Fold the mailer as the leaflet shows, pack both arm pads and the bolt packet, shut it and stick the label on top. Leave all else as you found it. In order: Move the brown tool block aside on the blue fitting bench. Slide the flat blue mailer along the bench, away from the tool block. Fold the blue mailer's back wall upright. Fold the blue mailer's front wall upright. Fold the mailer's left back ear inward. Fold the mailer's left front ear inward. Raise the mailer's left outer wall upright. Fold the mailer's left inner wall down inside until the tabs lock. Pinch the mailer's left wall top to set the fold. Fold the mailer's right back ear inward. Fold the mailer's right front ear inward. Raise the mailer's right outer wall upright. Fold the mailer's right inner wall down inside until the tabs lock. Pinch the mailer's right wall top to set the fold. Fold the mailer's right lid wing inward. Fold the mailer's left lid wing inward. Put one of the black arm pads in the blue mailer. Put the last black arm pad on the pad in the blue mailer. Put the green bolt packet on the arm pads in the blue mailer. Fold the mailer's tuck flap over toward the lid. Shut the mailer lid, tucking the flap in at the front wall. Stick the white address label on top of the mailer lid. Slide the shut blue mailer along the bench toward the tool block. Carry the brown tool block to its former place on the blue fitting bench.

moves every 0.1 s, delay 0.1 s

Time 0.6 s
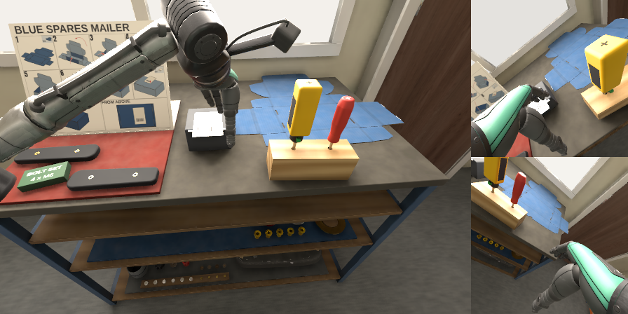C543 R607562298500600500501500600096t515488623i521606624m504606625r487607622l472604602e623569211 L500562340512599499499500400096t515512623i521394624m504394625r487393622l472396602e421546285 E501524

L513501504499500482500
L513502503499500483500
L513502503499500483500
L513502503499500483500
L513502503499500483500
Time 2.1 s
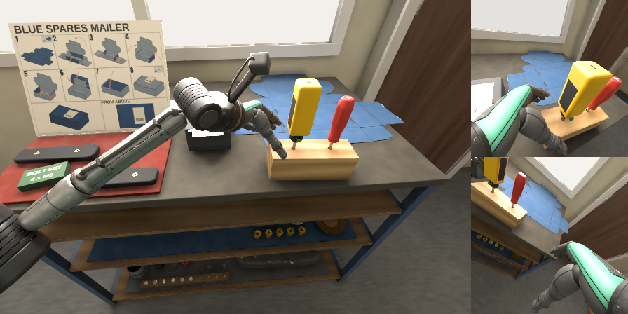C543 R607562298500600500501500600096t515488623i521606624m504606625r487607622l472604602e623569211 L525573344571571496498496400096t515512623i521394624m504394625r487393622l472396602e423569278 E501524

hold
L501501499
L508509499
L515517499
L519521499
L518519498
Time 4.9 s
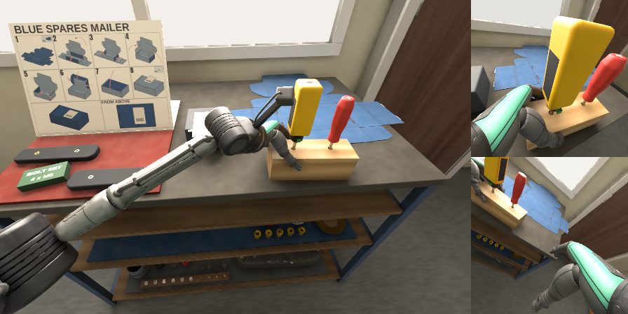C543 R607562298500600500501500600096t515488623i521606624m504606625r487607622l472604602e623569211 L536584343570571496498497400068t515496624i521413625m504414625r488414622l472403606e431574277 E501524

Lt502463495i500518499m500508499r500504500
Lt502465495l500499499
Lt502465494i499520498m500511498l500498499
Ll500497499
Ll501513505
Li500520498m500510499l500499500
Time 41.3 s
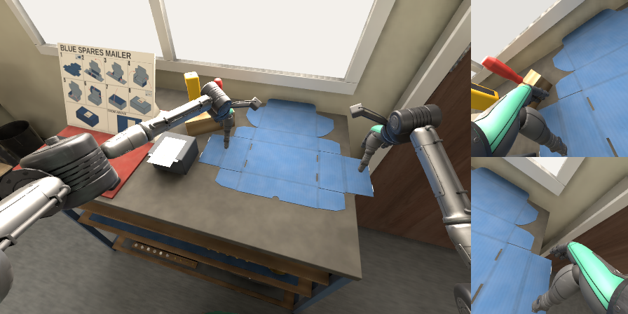C548 R596619356493600494549508587096t515488623i521605624m504606626r487607622l472604602e590590255 L493625388500600494497494400096t515513623i521394624m504393625r488394622l472397603e438566300 E508541

R486495508501498498500
hold
hold
R500500499500500500500
hold
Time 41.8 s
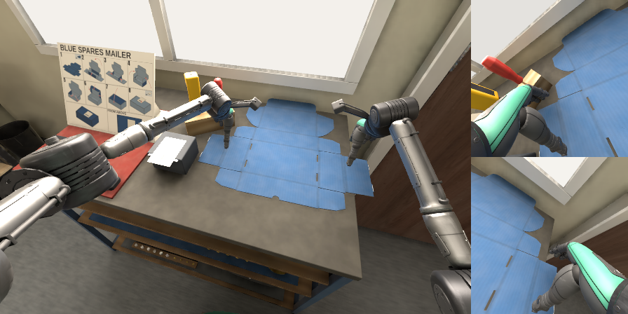C548 R590617360497600495547506588096t515488623i521605624m504606626r487607622l472604602e586590259 L493625388500600494497494400096t515513623i521394624m504393625r488394622l472397603e438566300 E508541

hold
hold
hold
R501500500
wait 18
R500502500 L500501500
R501511503 L501507502
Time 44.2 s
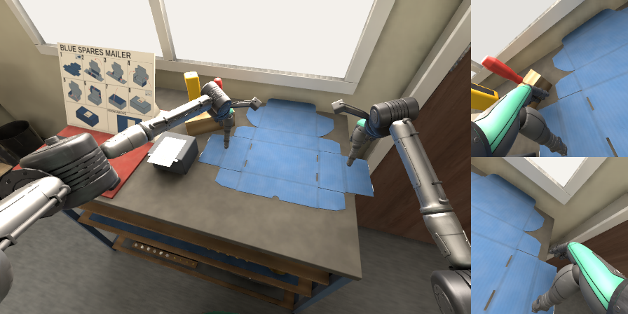C548 R590617360497600495547506588096t515488623i521605624m504606626r487607622l472604602e586590259 L493625388500600494497494400096t515513623i521394624m504393625r488394622l472397603e438566300 E508541

R503522506 L503514504
R504528509 L503518505
R504529509 L502517504
R503525506 L501514501
R502519502 L501511500
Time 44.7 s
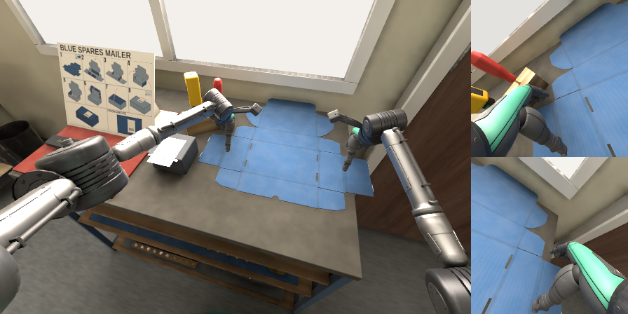C548 R591628363497600494547507588096t515488623i521605624m504606626r487607622l472604602e584590260 L494631390500600494497494400096t515513623i521394624m504393625r488394622l472397603e443567300 E508541

R500515499 L499509499
R500513499 L499508499
R500508500 L499507499499500500500
R500507499499500500500
R500506500 Lm500501501
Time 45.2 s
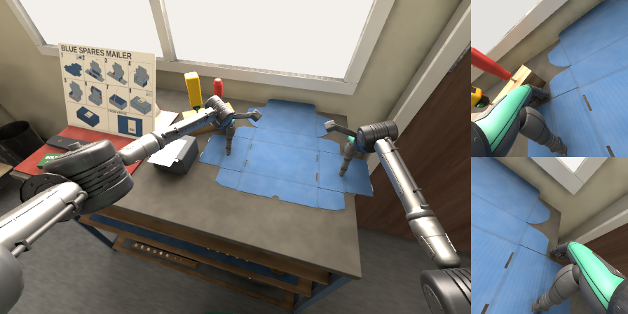C548 R592634365498600496547505588096t515488623i521605624m504606625r487607622l472604602e583591260 L494635390500600496497496400096t515513623i521394624m504392625r488394622l472397603e445569300 E508541

L500506500m500501501
Lm500501501
hold
hold
Lm500501501
Rm501501501
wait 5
R498503494 L498502494e492498501
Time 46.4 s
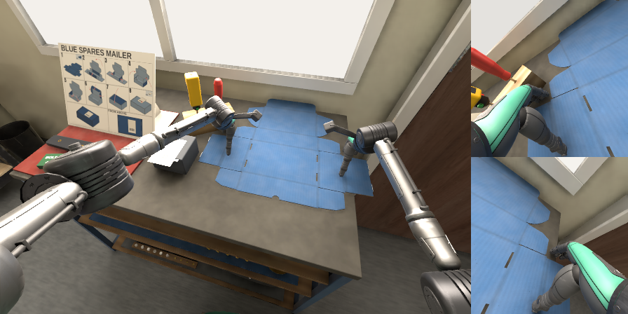C548 R592634365498600497547504588096t515488623i521605624m504606625r487607622l472604602e583592260 L494635390500600496497496400096t515513623i521394624m504393625r488394622l472397603e445569300 E508541

R497500486 L496499488
R495499476 L494498479
R494499467 L493499470m500504501
R493499462m499497501 L493499464m500503501
R492500462m499497500 L493500463m500503501
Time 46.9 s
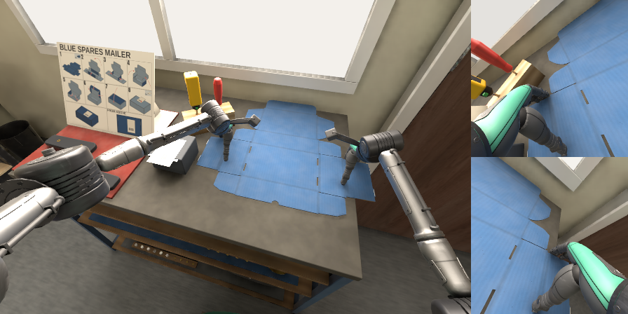C549 R590634353498600496547505588096t515488623i521605624m505609625r487607622l472604602e585596251 L492634380500600495497495400096t515513623i521394624m504393626r488394622l472397603e434570297 E508541

R493500463499501501500 L493500463m500501500
R493500463 L492500464499501500500e472501488
R493500463 L493500464e474500488
R493500463 L493500464e476500488
R493500463 L493501464m500500499
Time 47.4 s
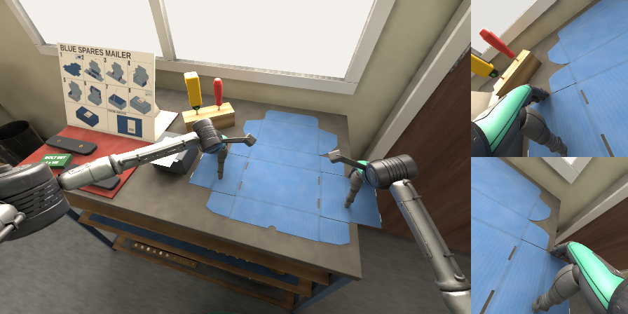C548 R586634334497600495547505588096t515488623i521605624m504606625r487607622l472604602e588601233 L488634362500600495496495400096t515513623i521394624m504394626r488394622l472397603e419572291 E508541

R493500464499501500500 L493501464m500501500
R493500464 L493501465499501500500
R493500464 L493501465
R493500466 L493501467
R494500471 L494500472
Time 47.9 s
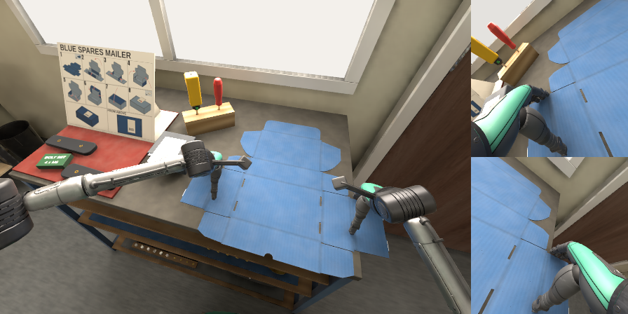C548 R582634316498600495548505588096t515488623i521605624m504606625r487607622l472604602e590602216 L485634343500600495495495400096t515513623i521394624m504393625r488394622l472397603e408573284 E508541

R497500483e503496484 L497500483
Re503497495
hold
R500501501500501501500
hold
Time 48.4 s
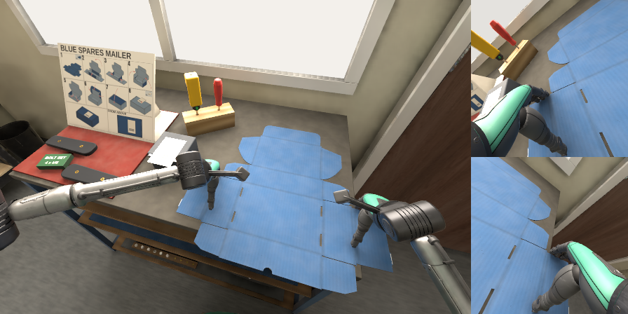C548 R581634310498600495548506588096t515488623i521605624m504606625r487607622l472604602e590600209 L484634338500600494495494400096t515513623i521394624m504394625r488394622l472397603e404573281 E508541

R500500500500500500500
Rm500501500
hold
hold
Rm501500500
hold
hold
hold
hold
Lm500499500
hold
Rm499500500
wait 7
Lm500499500
hold
Rm500499500
Lm500498500
hold
hold
hold
hold
hold
Rm501500500
hold
hold
hold
hold
hold
Rm499500500
hold
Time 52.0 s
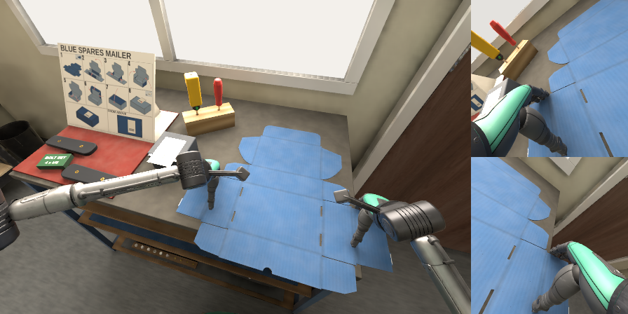C548 R581634310497600495548506587096t515488623i521605624m504606625r487607622l472604602e590600209 L484634338500600494495494400096t515513623i521394624m504394625r488394622l472397603e405573281 E508541

hold
hold
hold
hold
hold
hold
hold
hold
Rm500500501
hold
hold
hold
hold
hold
Rm500500499
hold
hold
hold
hold
R500500500
hold
Lm501499500
hold
hold
Lm500499500
hold
Rm500499501
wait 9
Rm501500499
hold
hold
hold
Rm499500500
hold
R501495500500500501500m499500501 L501496500
R504481502500500502500 L502485500
R508471504500501505500 L507478496500502500500m499500500
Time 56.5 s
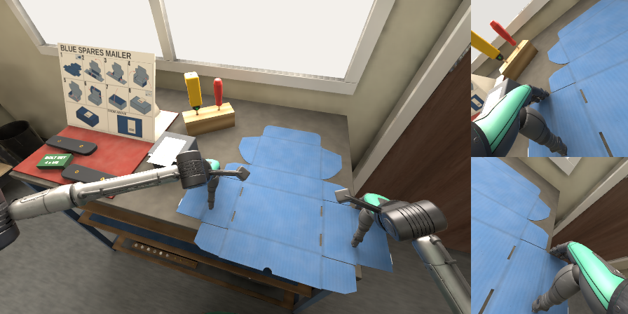C548 R581633310497600495548506587096t515488623i521605624m504607625r487607622l472604602e590600208 L484633337500600494495494400096t515513623i521394624m504393625r488394622l472397603e405572281 E508541

R512471505499501511500 L517482483501504499500m500501500e503497505
R513476505499501517500 L527489470502506499500e507503505
R513481505499501519500 L531495464503506500500e512509503
R512484505499502519500 L532498463503506500500e515512502
R512486505499502519500 L532499463503506499500e517513502
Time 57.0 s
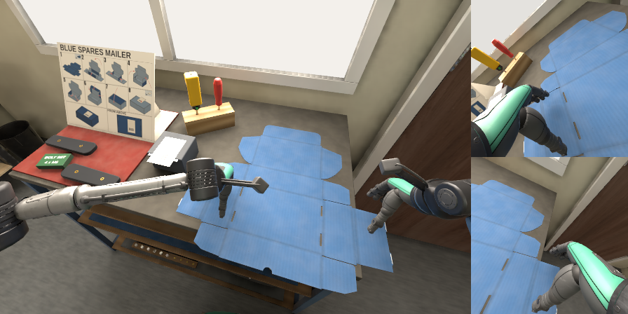C548 R586620312472596494547519586096t515488623i521605624m504607626r487607622l472604602e592600213 L495626326500600498487498401096t515513623i521394624m504394625r488394622l472397603e407573283 E508541

R512488505499502519500 L531499463503507499500e519515503
R511488505499501519500 L531499463503507499500e521515503
R510489506499501519500 L531500464503506500500e523515502
R509491507499502519500 L529502467503506500500e524514501
R508493507499502518500 L523507472502505500500e519512499
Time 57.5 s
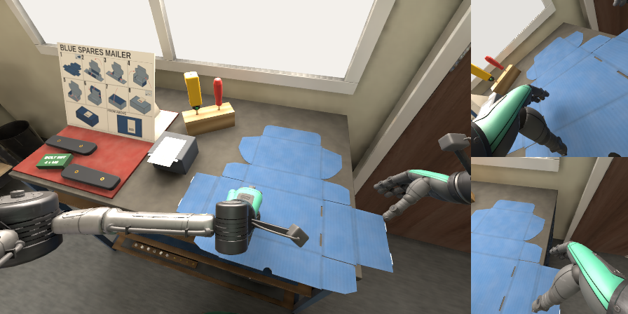C548 R590613315441581494539535585096t515488623i521605624m504607626r487607622l472604602e592600220 L511626307501600504476504403096t515513623i521394624m504394625r488394622l472397603e417580284 E508541

R507494508499502518500 L513514483e510510497
R507495509499501519500 L505516493501501499500e503507496
R505497509499501519500 L500514497505501498500
R505498510500502519500 L499508498509500497500
R504499510499502518500 L499502496512500496500
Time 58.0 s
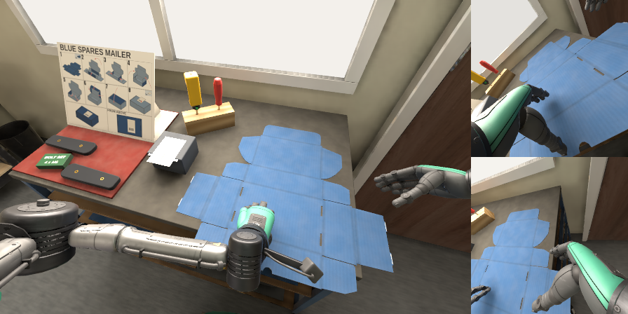C549 R593609319417556494527548583096t515488623i521605624m504607626r487607622l472604602e591600229 L516632301503600510472510404096t515513623i521394624m504394625r488394622l472397603e422585282 E508541

R504500510499502518500 L498499495515500496500
R502501511499502519500 L498498495516500496500
R501503511499502519500 L498499495515500495500
R501504512499502518500 L498500495515500495500e499503495
R501504512499502518500 L498500495516500495500
